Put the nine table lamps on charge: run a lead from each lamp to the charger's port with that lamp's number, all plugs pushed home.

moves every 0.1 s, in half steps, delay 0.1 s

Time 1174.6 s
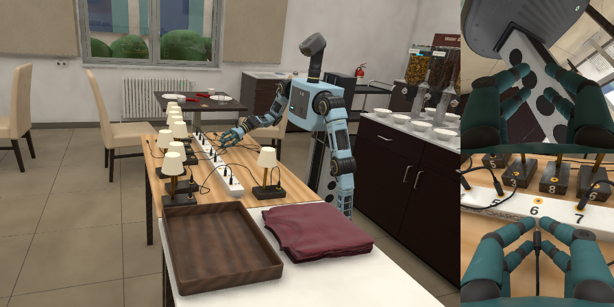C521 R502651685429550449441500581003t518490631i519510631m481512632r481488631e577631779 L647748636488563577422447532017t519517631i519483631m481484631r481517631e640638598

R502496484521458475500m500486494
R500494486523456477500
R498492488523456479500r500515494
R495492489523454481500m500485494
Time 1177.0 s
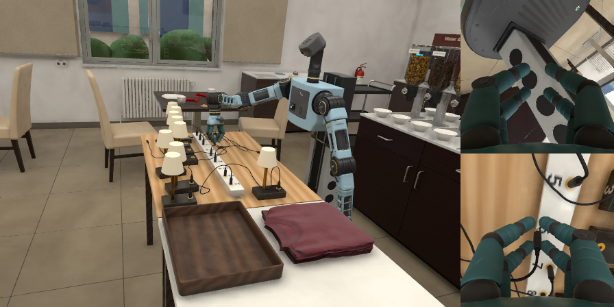C521 R490643674508599487415500448003t518490631i519510631m481512632r481489632e527602743 L647748636488563577422447532017t519517631i519483631m481484631r481517631e640638598

R485484494522456517500m500479490
R487484494520456519500
R486486496518454518500r500521490
R486484496518454518500m500479489
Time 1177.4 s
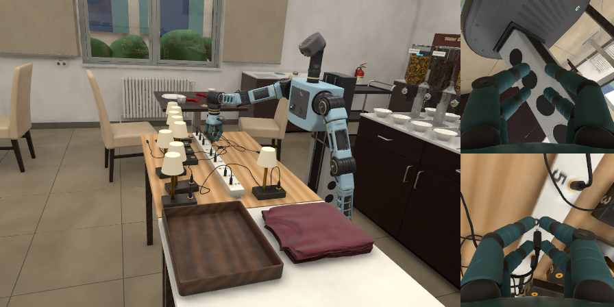C521 R487641673501600498428500431003t518490631i519510631m481512632r481489632e526599739 L647748636488563577422447532017t519517631i519483631m481484631r481517631e640638598

R488486498518454520500m500478489r500521489
R488484498515456522500e493476493
R490486501513456524500
R490488501513456524500r500522489
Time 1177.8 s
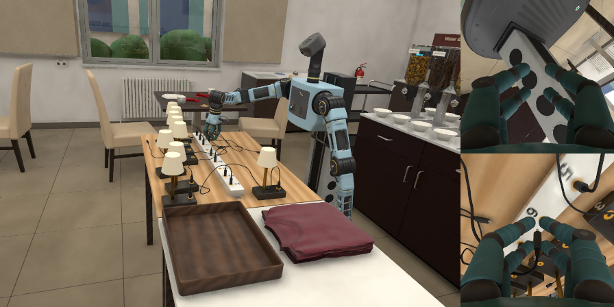C521 R485638672488599507450500413003t518490631i519510631m481511632r481489632e525594737 L647748636488563577422447532017t519517631i519483631m481484631r481517631e640638598

R490492503511456524500m500477489
R492500503509458523500m500477488
R492510503507460523500r500522488
R494524501505468521500r500523488
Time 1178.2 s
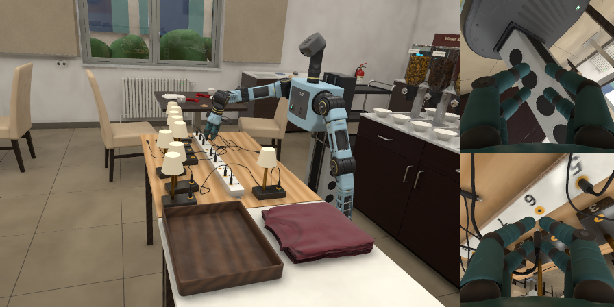C521 R483638673473596508471500404003t518490631i519510631m481511632r481489632e524593739 L647748636488563577422447532017t519517631i519483631m481484631r481517631e640638598

R496532498504474517500
R498528498503484510500m500476488
R500518500
Rm500476487
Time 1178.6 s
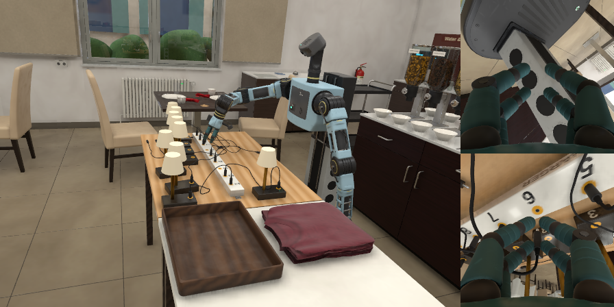C521 R482642672466594507482501402003t518490631i519510631m481511632r481489632e525595741 L647748636488563577422447532017t519517631i519483631m481484631r481517631e640638598

Rr500524487
hold
Rm500475487
hold
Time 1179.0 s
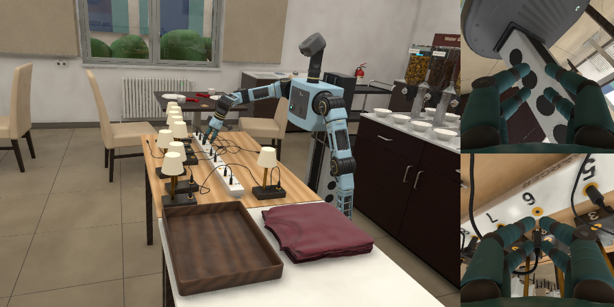C521 R482643672465594507483501401003t518490631i519510631m481511631r481489631e525595741 L647748636488563577422447532017t519517631i519483631m481484631r481517631e640638598

hold
Rr500525487
R504498502m500475486
Rm500474486r500525486
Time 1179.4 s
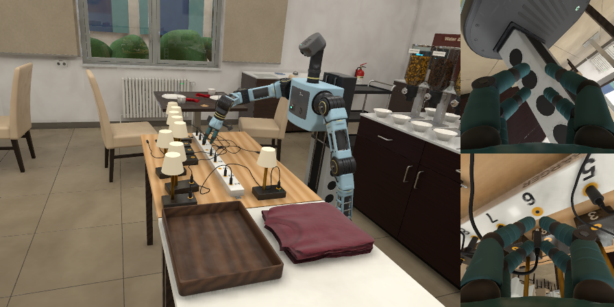C521 R482643672465594507483500402003t518490631i519510631m481511631r481489632e525595741 L647748636488563577422447532017t519517631i519483631m481484631r481517631e640638598

hold
hold
R514516498502500502500r500526486
R525532495503500504500
R525536495m500473485
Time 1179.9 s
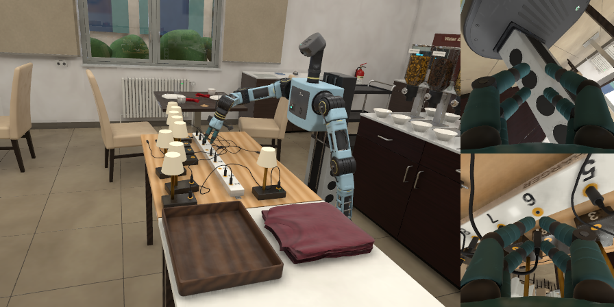C521 R483644672465593507483501402003t518490631i519510631m481511631r481489631e525596741 L647748636488563577422447532017t519517631i519483631m481484631r481517631e640638598

R516530498r500526485
R508520501
R504516502r500527485
R502512502
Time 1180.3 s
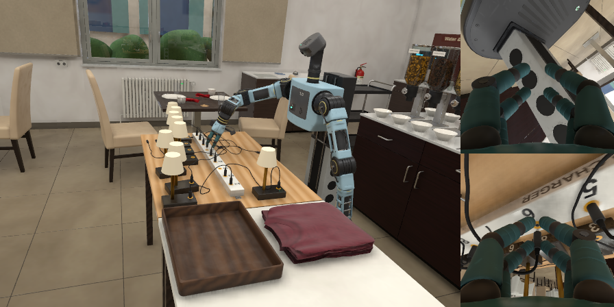C521 R485648671464593508483502402003t518490631i519510631m481511631r481489631e526598741 L647748636488563577422447532017t519517631i519483631m481484631r481517631e640638598

R502510502
Rm500472485
Rm500472484
Rr500527484
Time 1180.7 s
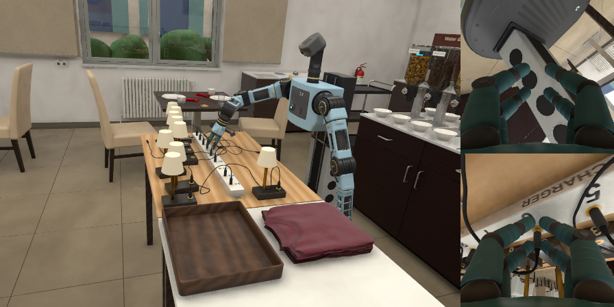C521 R485650671464593508483502402003t518490631i519510631m481511631r481489631e526599741 L647748636488563577422447532017t519517631i519483631m481484631r481517631e640638598

Rr500528484
hold
Rm500471484
R500502502
R500504502499500496500m500471483
R498508502497500494500
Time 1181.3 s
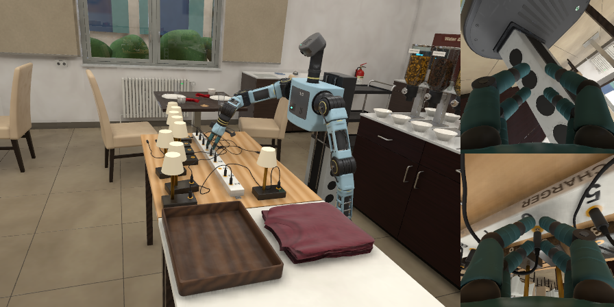C521 R485650671464593508483502402003t518490631i519510631m481511631r481489631e526599741 L647748636488563577422447532017t519517631i519483631m481484631r481517631e640638598

R498510502r500529483
R498514504
R500514502498500498500m500471483
R500514502
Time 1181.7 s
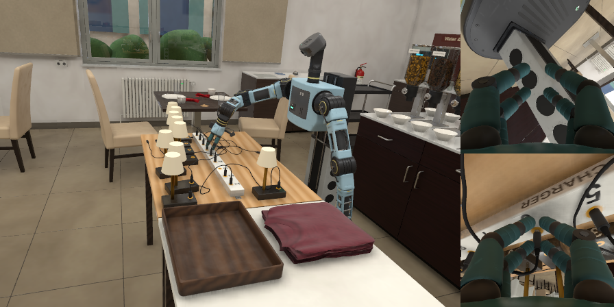C521 R485651671465594507483501401003t518490631i519510631m481511631r481489631e526599741 L647748636488563577422447532017t519517631i519483631m481484631r481517631e640638598

R500514502m500470483
hold
Rr500530483
Rm500470482
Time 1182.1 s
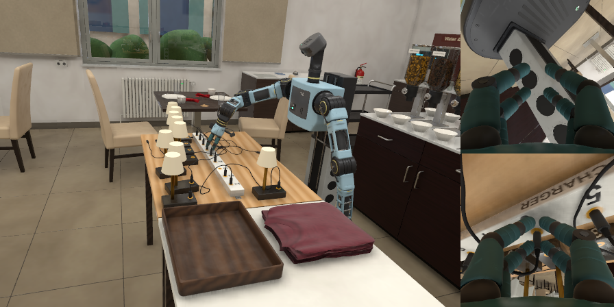C521 R485651671465594506483500401003t518490631i519510631m481511631r481489631e526600741 L647748636488563577422447532017t519517631i519483631m481484631r481517631e640638598

hold
Rr500530482
hold
Rm500469482
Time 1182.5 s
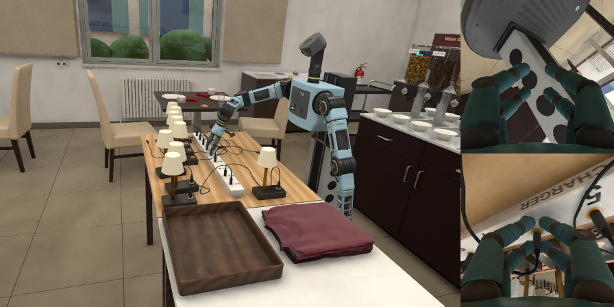C521 R485651671465593507483500401003t518490631i519510631m481511631r481489631e526600741 L647748636488563577422447532017t519517631i519483631m481484631r481517631e640638598

R499514504
Rr500531482
R499516504
R498518502
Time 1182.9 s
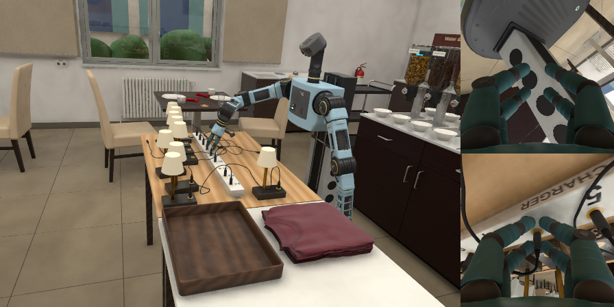C521 R485651671465593506483500401003t518490631i519510631m481511631r481489631e526600741 L647748636488563577422447532017t519517631i519483631m481484631r481517631e640638598

R498518502m500469481
R500514502
R500514502
Rm500468481r500532481
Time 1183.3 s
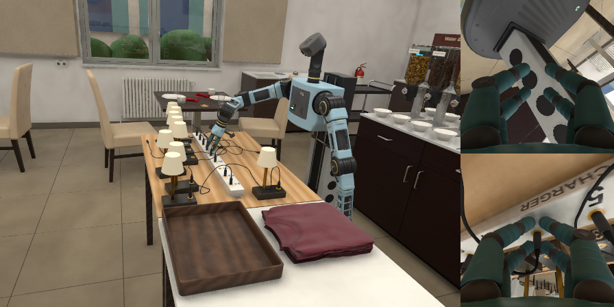C521 R485652671465594506483500401003t518490631i519510631m481511631r481489631e526600741 L647748636488563577422447532017t519517631i519483631m481484631r481517631e640638598

R500512502t500499500
R500508502
R502502502
R502496502
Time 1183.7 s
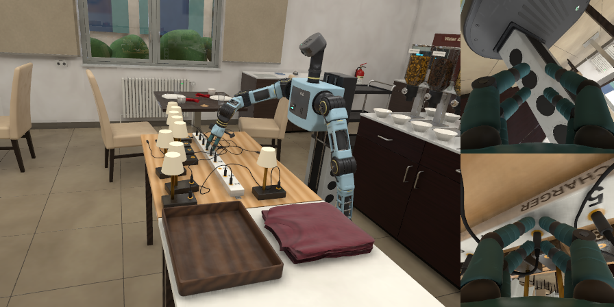C521 R485652671465594506483500401004t518490631i519510631m481511631r481489631e526600741 L647748636488563577422447532017t519517631i519483631m481484631r481517631e640638598

R502494500
R504494501
R504494501m500467480r500533480
hold
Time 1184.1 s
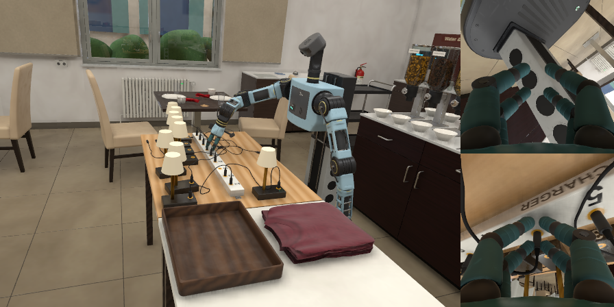C521 R485652671466594507483501401004t518490631i519510631m481511631r481489632e526600741 L647748636488563577422447532017t519517631i519483631m481484631r481517631e640638597

hold
hold
hold
R502500502m500467479r500534479
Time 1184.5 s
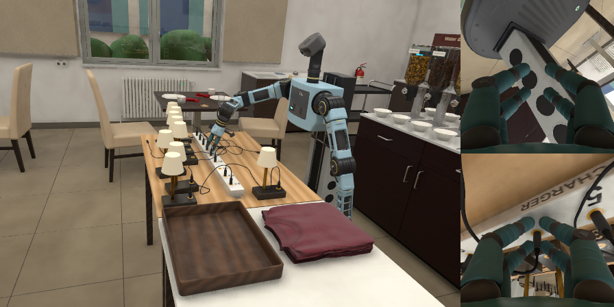C521 R485652671467594506483501401004t518490631i519510631m481511632r481489632e526600741 L647748636488563577422447532017t519517631i519483631m481484631r481517631e640638597

R502502502t500494500i500506500m500472481r500528481
Rt500483500i500517500m500484486r500517486
R502502502m500487487r500514487
Rm500489489r500511489
Ri500509501m500491492r500509492
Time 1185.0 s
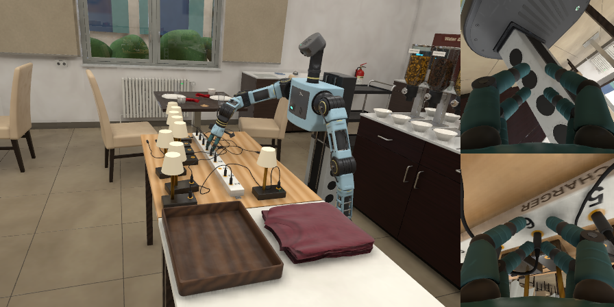C521 R485653672467594506483501401030t518475631i519520630m481512628r481488628e526600741 L647748636488563577422447532017t519517631i519483631m481484631r481517631e640638597

Ri500509501m500494494r500506494
Ri500508501m500497497r500504497
R502498500m500499499r500501499
R502498500i500502500m500502501r500499500
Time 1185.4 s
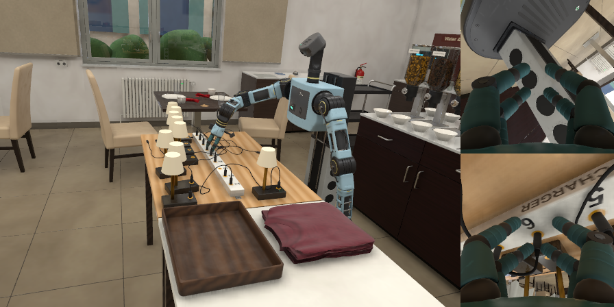C521 R485652672467594506483501401040t518473631i519529631m481512625r481488625e526600741 L647748636488563577422447532017t519517631i519483631m481484631r481517631e640638598

R504494501i500498500m500505502r500496502
R506484501m500507504r500494503
R512462500m500511505r500492504e494480503
R520438499500502500500m500511504r500490504
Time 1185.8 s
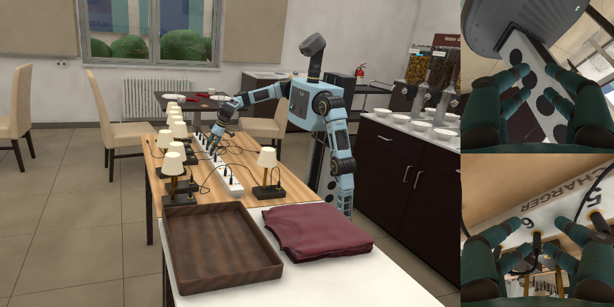C521 R485652671466594506483501401040t518473631i519529631m481516627r481484627e526600741 L647748636488563577422447532017t519517631i519483631m481484631r481517631e640638598

R521422495499512496500i500499500r500491503
R515418492497522492500
R505430491496534485500
R497444494495540479500t500505500i500495500m500496500r500504500
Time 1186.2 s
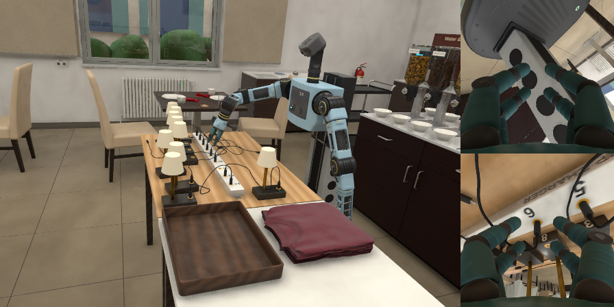C521 R488641670468594507478500402039t518473631i519527631m481526631r481475631e525595740 L647748636488563577422447532017t519517631i519483631m481484631r481517631e640638597

R490460497491544475500r500505500
R490472501487544472500t500505500i500495500
R489482505485542472500t500504499i500494499m500495499r500505499
R491490507484540470500t500509497i500486496m500487496r500514496
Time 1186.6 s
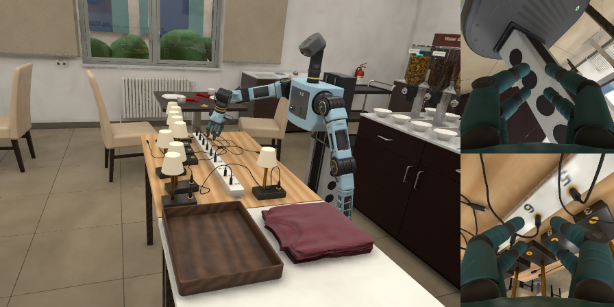C521 R487633669484598508454500411028t518478631i519522631m481522631r481478631e524593735 L647748636488563577422447532017t519517631i519483631m481484631r481517631e640638597

R491494511480540469500t500503499i500496499m500496499r500504499
R492496515478540471500t500498501i500503501m500502501r500497501
R495498520475540473500
R497498522473538472500
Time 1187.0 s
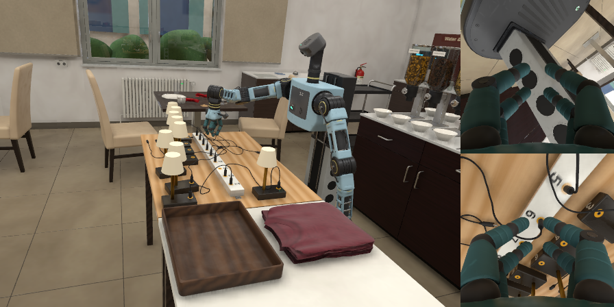C521 R486633671502600499436500423021t518481630i519518630m481518630r481483630e525594735 L647748636488563577422447532017t519517631i519483631m481484631r481517631e640638597

R501498524471538474500m500502501
R502498529471538474500
R506496531469538476500
R508496533469538478500
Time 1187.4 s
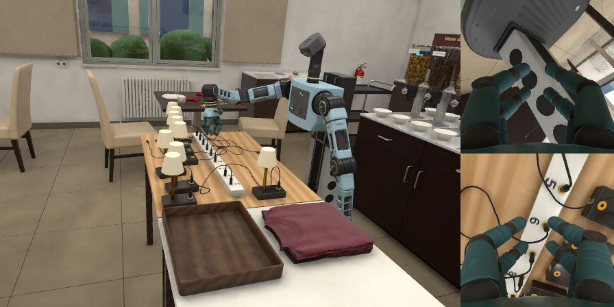C521 R486632673513598484423500437025t518479631i519521631m481521631r481480631e525597740 L647748636488563577422447532017t519517631i519483631m481484631r481517631e640638597

R510496536468538480500e519530571
R511496538466538481500
R513496538466538483500
R515496540464538483500
